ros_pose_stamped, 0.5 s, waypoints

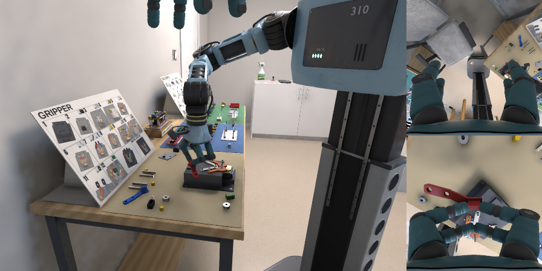R 387 -224 77, 0 0 -100, 5 -100 0, 12, tips 19 -14 108, 19 14 109, -19 6 104, -19 -7 104. L 563 87 447, 0 0 -100, 0 -100 0, 112, tips 19 66 131, 19 -66 131, -19 -66 131, -19 66 131. Base. Camera 695 350 401, -47 -82 -33, -87 50 0
right_pose: {position: {x: 0.3866, y: -0.2237, z: 0.0768}, orientation: {x: -1.000, y: -0.025, z: 0.000, w: 0.000}}
right_gripper: {position: 0.0123}
right_thumb: {thumb_x: 0.0186, thumb_y: -0.0145, thumb_z: 0.1085}
right_index: {index_x: 0.0186, index_y: 0.0140, index_z: 0.1089}
right_middle: {middle_x: -0.0186, middle_y: 0.0063, middle_z: 0.1044}
right_ring: {ring_x: -0.0186, ring_y: -0.0065, ring_z: 0.1042}
left_pose: {position: {x: 0.5634, y: 0.0872, z: 0.4474}, orientation: {x: -1.000, y: 0.000, z: 0.002, w: 0.000}}
left_gripper: {position: 0.1117}
left_thumb: {thumb_x: 0.0186, thumb_y: 0.0661, thumb_z: 0.1310}
left_index: {index_x: 0.0186, index_y: -0.0661, index_z: 0.1310}
left_middle: {middle_x: -0.0186, middle_y: -0.0661, middle_z: 0.1310}
left_ring: {ring_x: -0.0186, ring_y: 0.0662, ring_z: 0.1310}
base: {forward: 0.0000, left: 0.0000, turn_left: 0.000}

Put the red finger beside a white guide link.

right_pose: {position: {x: 0.3710, y: -0.2822, z: 0.0724}, orientation: {x: -0.912, y: -0.409, z: 0.002, w: -0.001}}
right_gripper: {position: 0.0000}
right_thumb: {thumb_x: 0.0186, thumb_y: -0.0080, thumb_z: 0.1046}
right_index: {index_x: 0.0186, index_y: 0.0040, index_z: 0.1028}
right_middle: {middle_x: -0.0186, middle_y: 0.0046, middle_z: 0.1033}
right_ring: {ring_x: -0.0186, ring_y: -0.0048, ring_z: 0.1028}
left_pose: {position: {x: 0.5628, y: 0.0864, z: 0.4478}, orientation: {x: -1.000, y: 0.000, z: 0.001, w: 0.000}}
base: {forward: 0.0001, left: 0.0000, turn_left: 0.000}
